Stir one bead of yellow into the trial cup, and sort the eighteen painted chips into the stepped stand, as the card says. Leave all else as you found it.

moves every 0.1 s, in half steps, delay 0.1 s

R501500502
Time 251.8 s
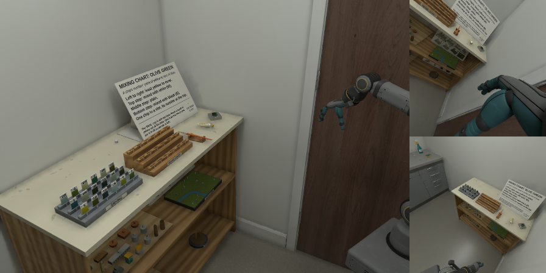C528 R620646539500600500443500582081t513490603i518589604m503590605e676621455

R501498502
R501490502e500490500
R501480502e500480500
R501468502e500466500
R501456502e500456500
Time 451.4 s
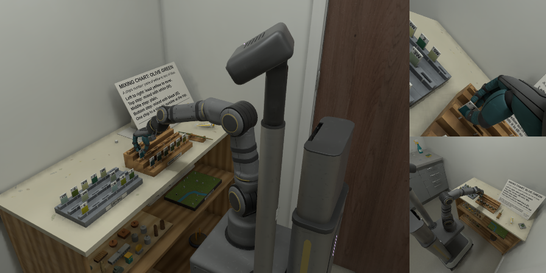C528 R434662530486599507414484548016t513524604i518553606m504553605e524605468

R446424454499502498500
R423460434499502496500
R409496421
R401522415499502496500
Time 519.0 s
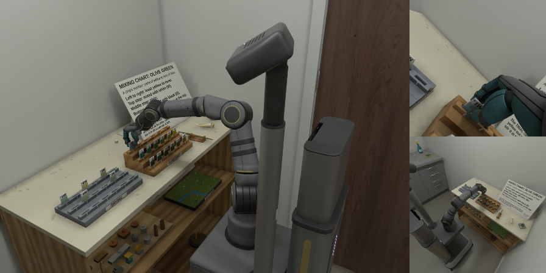C528 R424663537488599507418486555014t512526604i518553605m504553605e524612491

hold
hold
R501480502
R498458501
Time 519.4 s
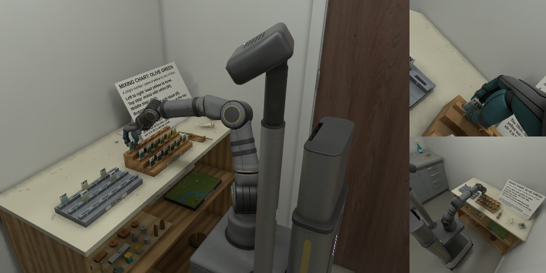C528 R424663537488599507418486555015t512526604i518553605m504553605e524612491

R498432499
R493416492
R480412468
R464420444
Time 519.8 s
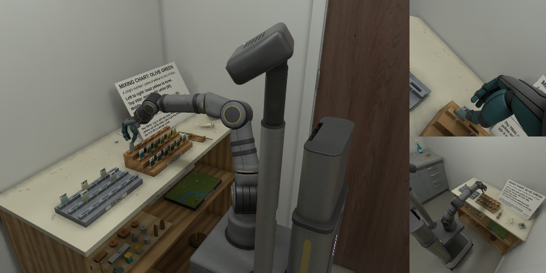C528 R423653537488599507418486555015t512526604i518553605m504553605e523612489

R445452416500498500500
R434486401e462500484
R429514392499496498500
R429528390
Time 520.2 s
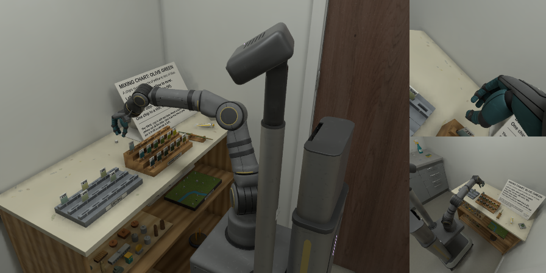C528 R415645524488599507417486554015t512526604i518553605m504553605e517611486

R429532390
R428534388500498500500
R428534388500498500500
R429534390
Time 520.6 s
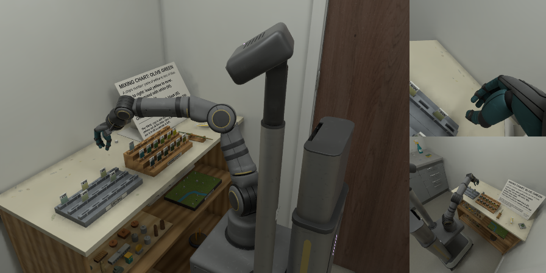C528 R403650506489599506416487553015t512526604i518553605m504553605e509613484

R427532391500498500500
R429534390499498498500e421538482
R429534392499496498500
R432534395
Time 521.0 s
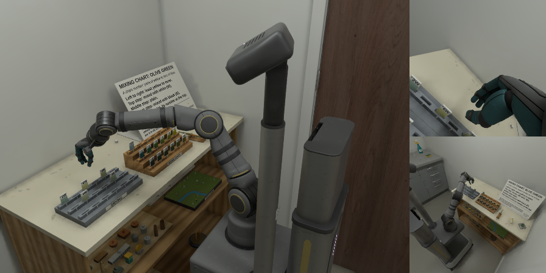C528 R391656488490599506416488552015t512526604i518553605m504553605e496619481

R441532409
R451530423500498500500
R464530442
R472530456
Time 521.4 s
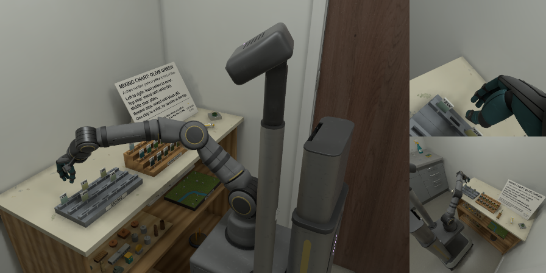C528 R382661473491599506415489551015t512526604i518553605m504553605e486625475

R482524474
hold
hold
hold
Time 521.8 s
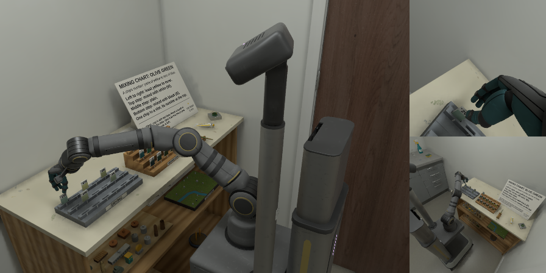C528 R379665469491599506415489551015t512526604i518553605m504553605e483627473

hold
R501518502
R501536504
R501550504
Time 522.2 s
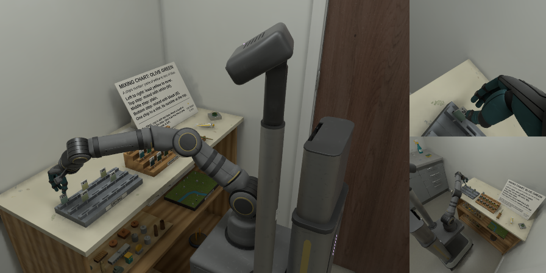C528 R379666469490599506415489551015t512526604i518553605m504553605e483627474

R501548504
R501534502
R501518502
hold
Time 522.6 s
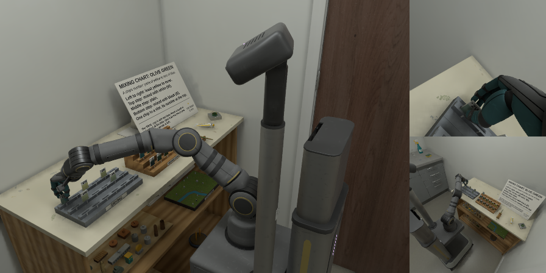C528 R379673469490599506415489551015t512526604i518553605m504553605e483627475

Rt500502500i500497500m500498500
Rt500504500i500495500m500495500
Ri500495500
Rt500504500i500494500m500495500
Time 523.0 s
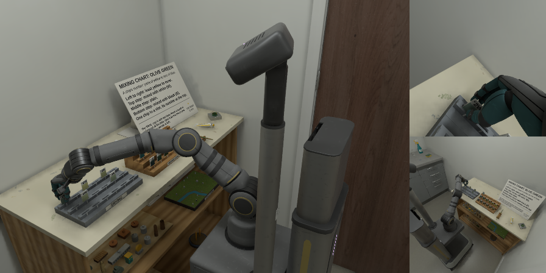C528 R379674469490599506415489551010t513528604i518550606m504550605e483628475

Rt500503500i500494500m500495500
Rt500503500i500494500m500495500
Rt500503500m500495500
Rt500504500
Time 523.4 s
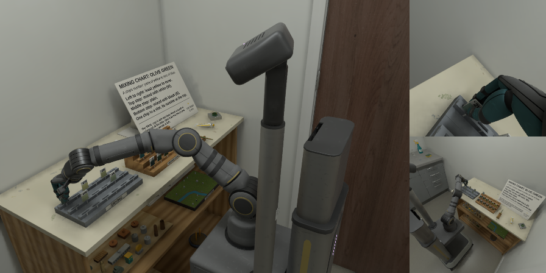C528 R379674469490599506415489551001t513531604i518544606m504545605e483628475

Rt501511496i499491496m500497498
Rt503524488i498483491m500493495
Rt505532481i497477487m501489493
hold
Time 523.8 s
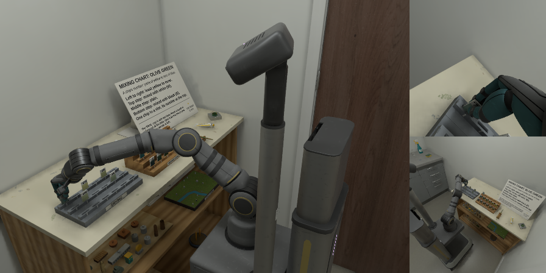C528 R379674469490599506415489551000t513533604i518542605m503543605e483628475

Ri497477487
hold
Rm503489494
hold
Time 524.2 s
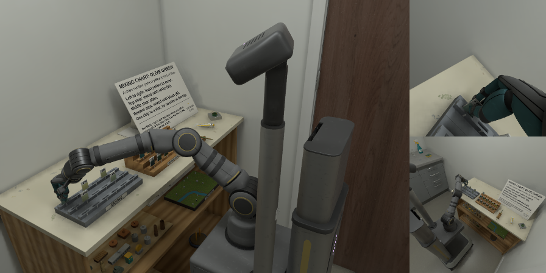C528 R379674469490599506415489551000t513534603i518542605m501543605e483628475

hold
R502480501
R502456501
R504426505
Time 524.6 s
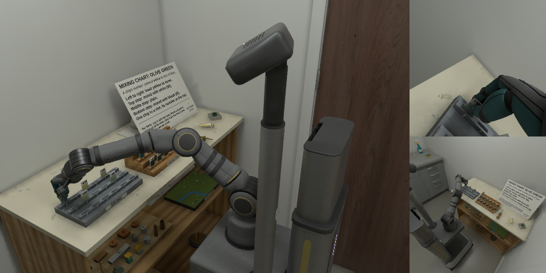C528 R379673469490599506415489551000t513534603i518542605m505543605e484627474

R508406512e503494497
R521396533e517484507
R536398558e534474521
R555416584e555460536
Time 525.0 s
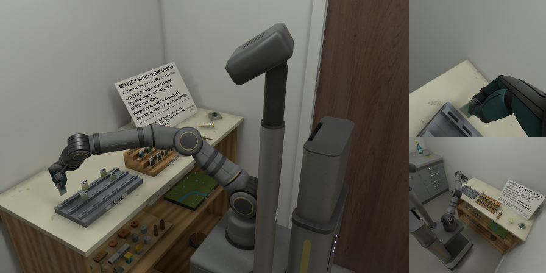C528 R380658472490599506415489551000t513534603i518542605m505544605e486625475

R567440603
R572460614
R575470617
R576474619
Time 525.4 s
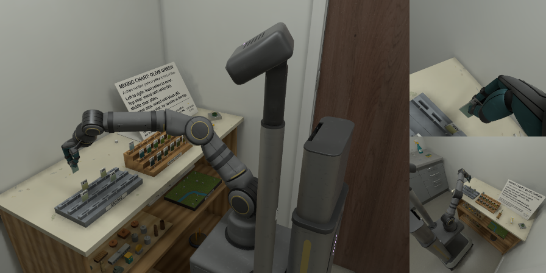C528 R391648488490599506415488551000t513534603i518542605m505544605e498618482

R576476619500500500500
R576476619e571478526
R576476619e566484524
R576476619e559490524
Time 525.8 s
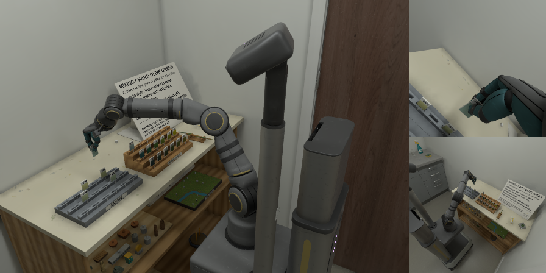C528 R403645506490599506415488551000t513534603i518542605m505544605e510613486

R576474619e553494524
R576476619e547500525
R576476619e542504529
R576486619e541510531
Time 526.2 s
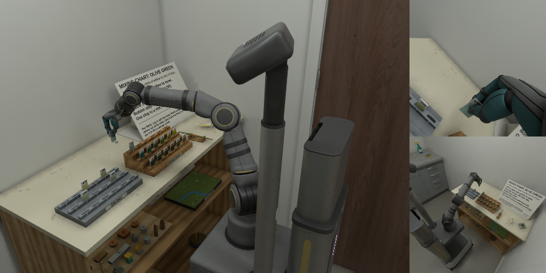C528 R415641525490599506415488551000t513534603i518542605m505544605e518613490

R575502615e540512534
R563540598e540512530
R547574573e537510524
R528588544e528506517
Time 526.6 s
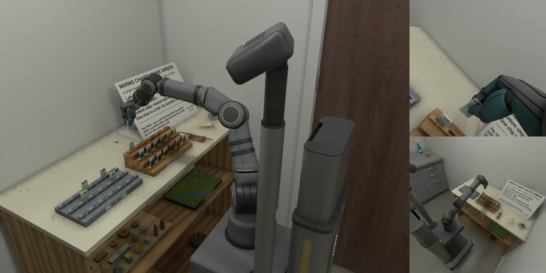C528 R427642543490599506415488551000t513534603i518542605m505544605e524614495

R515580521e519504509
R505554509
hold
hold
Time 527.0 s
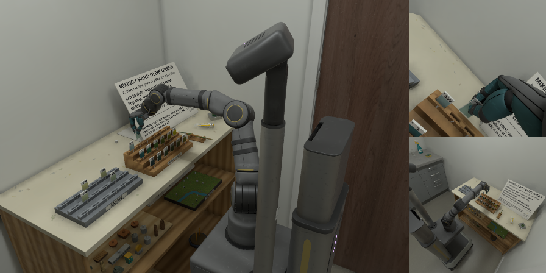C528 R429654547490599506415488551000t513534603i518542605m505544605e527615496

hold
hold
Rm500487493
hold
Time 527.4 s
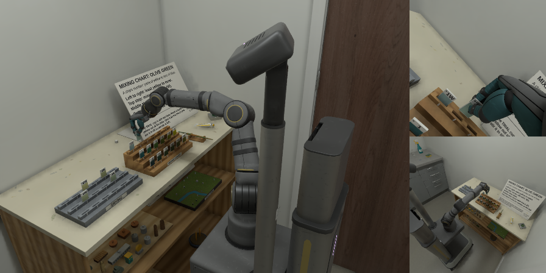C528 R429655547490599506415488551000t513534603i518542605m505544605e527615496

R500504500503504503500
R499512498504508507500
R501520498505510509500m503489493
R501522498
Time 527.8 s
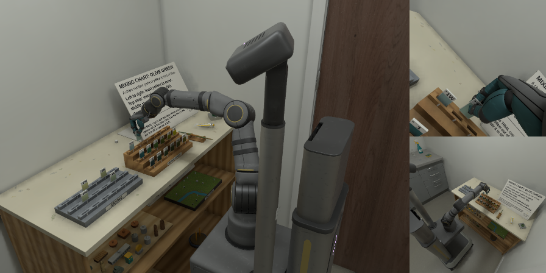C528 R429656547488599508416486553000t513534603i518542605m502543605e527614494

R502520499
R501516502
R501516502
R500518500
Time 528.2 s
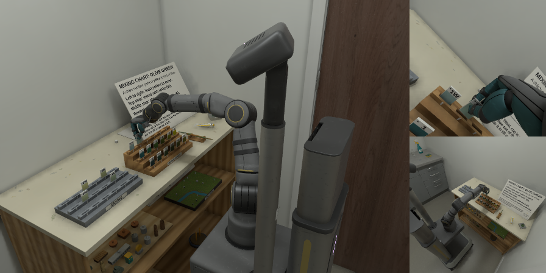C528 R429659547486599509418483554000t513534603i518542605m501542605e528613493

R500516500
hold
R501508502
hold
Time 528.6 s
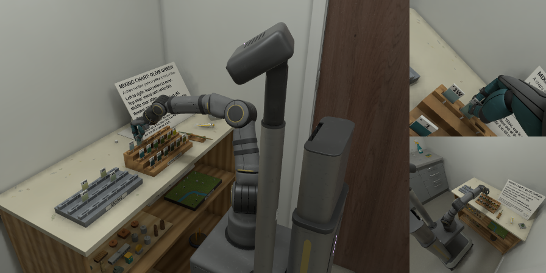C528 R429661547486599509418483554000t513534603i518542605m501543604e527613493

hold
R501496504
R501488504
R501478502t504530483i497476486
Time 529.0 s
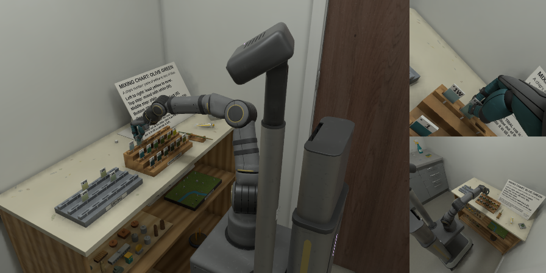C528 R429661547486599509418483554000t513534603i518542605m501543604e528613493

R500474500
R500478500
hold
hold
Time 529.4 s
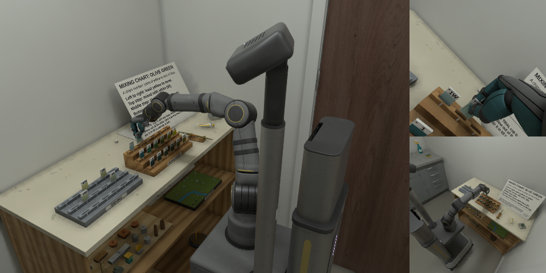C528 R429657547486599509418484554000t512534603i518542605m501543604e528613493

hold
hold
R499502502499494502500
R499504502497486503500t504530483m503488493
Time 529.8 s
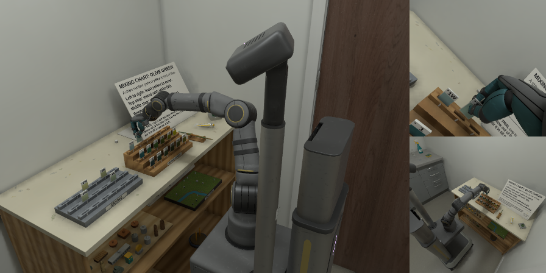C528 R429657547486599509418484554000t512534603i518542605m501543604e528613493

R499508502
R500512500
R500514500498496501500
R500514500
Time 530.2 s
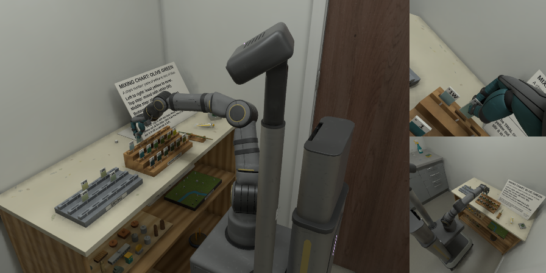C528 R429658547484599507415483549000t512534603i518542605m504543605e529615496

R500516500
R500518500
R500516500
hold
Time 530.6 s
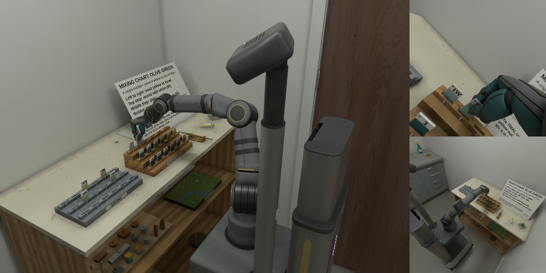C528 R429661547484599506414483549000t512534603i518542605m504543605e529615497

hold
hold
hold
R498504501
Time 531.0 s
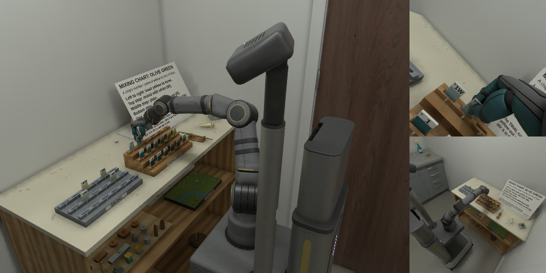C528 R429662547484599506414483549000t512534603i518542605m504543605e529615497

R498508501t502523489i498482491m500491495
Rt500508497i499494497m500497498
Rt500499500i500501500m500501500
Rt500499500i500501500
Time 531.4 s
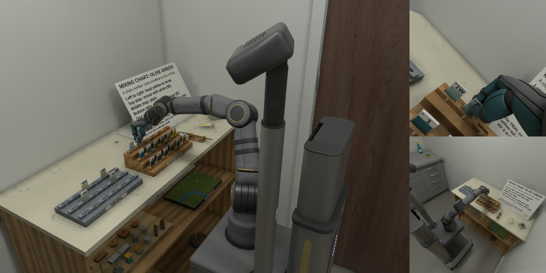C528 R429663547484599506414483549000t512533604i517543605m503543605e529615497

Rt500499500i500501500m501502500
Rt500498500i500502500m501502500
Rt500495500i500507500m501507500
Rt500492500i500510499m500508500
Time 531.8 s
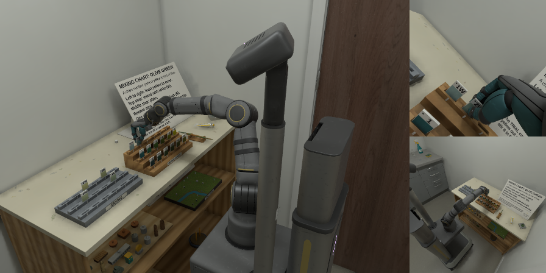C528 R429663547484599506414483549003t512530604i518545606m504546605e529615497

Rt500494500i500508499
Rt500498500i500504500
hold
hold
